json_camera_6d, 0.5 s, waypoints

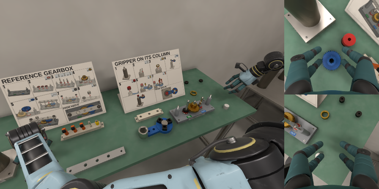R 507 -42 756, -38 48 79, 57 -55 61, 39, tips 19 -28 131, 19 28 131, -19 28 131, -19 -28 131. L -444 246 543, -45 55 70, 32 -63 71, 49, tips 19 33 131, 19 -33 131, -19 -33 131, -19 33 131. Base. Camera 588, -3 -75 -66
{"right": {"position": [0.507, -0.042, 0.756], "rotation": [-0.733, -0.677, 0.064, 0.566, -0.555, 0.610], "gripper": 0.039, "thumb": [0.019, -0.028, 0.131], "index": [0.019, 0.028, 0.131], "middle": [-0.019, 0.028, 0.131], "ring": [-0.019, -0.028, 0.131]}, "left": {"position": [-0.444, 0.246, 0.543], "rotation": [-0.832, -0.545, -0.106, 0.322, -0.629, 0.707], "gripper": 0.049, "thumb": [0.019, 0.033, 0.131], "index": [0.019, -0.033, 0.131], "middle": [-0.019, -0.033, 0.131], "ring": [-0.019, 0.033, 0.131]}, "base": [0.000, 0.000, 0.000]}

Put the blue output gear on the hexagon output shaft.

{"right": {"position": [0.507, -0.042, 0.756], "rotation": [-0.732, -0.678, 0.064, 0.566, -0.554, 0.610], "gripper": 0.040, "thumb": [0.019, -0.028, 0.131], "index": [0.019, 0.028, 0.131], "middle": [-0.019, 0.028, 0.132], "ring": [-0.019, -0.028, 0.132]}, "left": {"position": [-0.443, 0.261, 0.555], "rotation": [-0.852, -0.497, -0.167, 0.232, -0.643, 0.730], "gripper": 0.038, "thumb": [0.019, 0.028, 0.130], "index": [0.019, -0.025, 0.130], "middle": [-0.019, -0.026, 0.130], "ring": [-0.019, 0.025, 0.130]}, "base": [0.000, 0.000, 0.000]}
